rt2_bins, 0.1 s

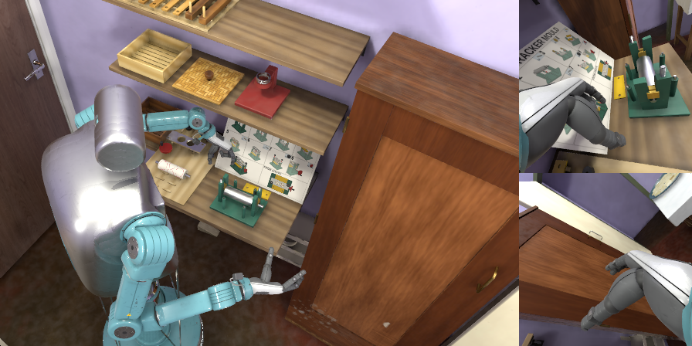R 395 -348 312, 87 48 14, 50 -81 -31, 96, tips 15 -12 123, 21 106 124, 4 106 125. L 467 245 119, -13 -17 -98, -90 43 5, 51, tips 15 -1 124, 15 -92 125, 6 -44 74. Base. Camera -79 -838 1534, 36 53 -77, 87 -48 8

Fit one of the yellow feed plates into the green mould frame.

0 128 128 128 128 128 128 0 128 128 128 128 128 128 128 128 128 139 128 125 124 126 115 118 128 128 128 128 128 128 128 128 128 128 128 128
